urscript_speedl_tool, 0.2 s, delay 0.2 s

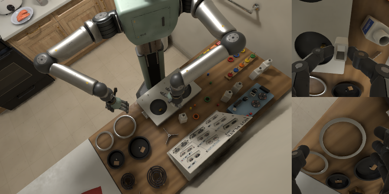R -318 1021 370, 1 100 0, 100 -1 -3, 99, tips 0 -59 145, 23 57 147, 0 57 147, -23 57 147. L 48 1025 394, -3 100 4, 60 5 -80, 16, tips 0 18 145, 23 -104 128, 0 -15 147, -23 -104 128. Base. Camera 1204, -12 91 40, 99 13 0

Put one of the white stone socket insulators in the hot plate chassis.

speedl(in_tool([0.000, -0.003, 0.001, 0.00, 0.00, 0.00]), a=5) # right
rq_move(54) # right
set_thumb([0.000, 0.000, 0.000]) # right
set_index([0.000, 0.000, 0.000]) # right
set_middle([0.000, 0.000, 0.000]) # right
set_ring([0.000, 0.000, 0.000]) # right
speedl(in_tool([-0.115, -0.083, 0.165, 0.00, -0.01, -0.03]), a=5) # left
rq_move(252) # left
set_thumb([0.000, 0.000, 0.000]) # left
set_index([0.000, 0.000, 0.000]) # left
set_middle([0.000, 0.000, 0.000]) # left
set_ring([0.000, 0.000, 0.000]) # left
set_base([0.000, 0.000, 0.00])
